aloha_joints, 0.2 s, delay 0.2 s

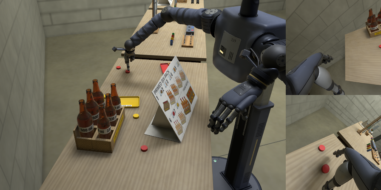R joints 76 74 -121 64 63 -56 114, 389 -730 55, 0 0 -100, -21 -98 0, 96, tips 15 -12 123, 23 105 124, 6 104 125, -10 40 66, -22 39 60. L joints 0 74 36 126 79 -96 26, 403 412 400, 0 0 -100, -100 0 0, 96, tips 15 12 123, 21 -106 124, 4 -106 125, -13 -107 122, -28 -104 102. Torso joints 801. Base. Camera 848 918 903, -27 -79 -54, -94 34 -2
[-0.007, 1.294, 0.631, 2.203, 1.370, -1.668, 0.456, 1.00, 0.015, 0.012, 0.123, 0.021, -0.106, 0.124, 0.004, -0.106, 0.125, -0.013, -0.107, 0.122, -0.028, -0.104, 0.102, 1.330, 1.294, -2.103, 1.109, 1.102, -0.986, 1.988, 1.00, 0.015, -0.012, 0.123, 0.023, 0.105, 0.124, 0.006, 0.104, 0.125, -0.010, 0.040, 0.066, -0.022, 0.039, 0.060, 0.801, 0.000, 0.000, 0.000]

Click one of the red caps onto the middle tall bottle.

[-0.006, 1.296, 0.629, 2.202, 1.371, -1.666, 0.457, 1.00, 0.015, 0.012, 0.123, 0.021, -0.106, 0.124, 0.004, -0.106, 0.125, -0.013, -0.107, 0.122, -0.028, -0.104, 0.102, 1.297, 1.267, -2.103, 1.073, 1.118, -0.960, 1.993, 0.80, 0.015, 0.005, 0.124, 0.024, 0.093, 0.125, 0.006, 0.094, 0.125, -0.010, 0.040, 0.066, -0.021, 0.040, 0.059, 0.801, 0.000, 0.000, 0.000]
